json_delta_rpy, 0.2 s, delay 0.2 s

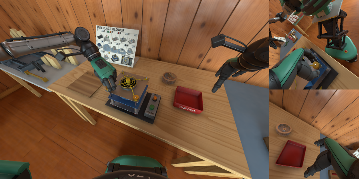R 441 -323 221, 0 0 -100, 82 -57 0, 96, tips 15 -12 123, 21 106 124, 4 106 125, -13 107 122, -28 104 102. L 435 163 166, 3 0 -100, 61 79 2, 33, tips 15 -23 124, 24 -71 125, 6 -71 125, -10 -40 66, -21 -39 60. Base. Head 4 41. Camera 140 6 489, 66 5 -75, 7 -100 -1

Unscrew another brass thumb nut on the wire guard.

{"left": {"position": {"x": 0.1, "y": -0.6, "z": 0.0}, "rotation": {"roll": 0.4, "pitch": -0.1, "yaw": -17.6}}}
